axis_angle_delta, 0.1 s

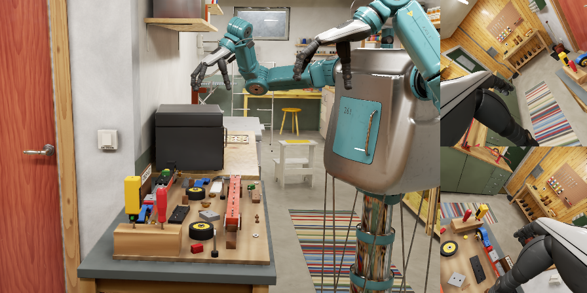R 483 -299 1361, 0 0 -100, 100 0 0, 96, tips 15 -12 123, 21 106 124, 4 106 125. L 459 312 1428, 17 -5 -98, -95 25 -17, 96, tips 15 12 123, 21 -106 124, 4 -106 125. Base. Camera 1046 1173 1495, -37 -91 -21, -93 37 1

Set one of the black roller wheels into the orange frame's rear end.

right position: -0.1 0.0 0.0; rotation: 0.17 -0.98 -0.07 0.2
left position: -0.1 0.0 0.0; rotation: 0.86 0.51 0.05 0.1
base: -0.1 -1.6 6.6
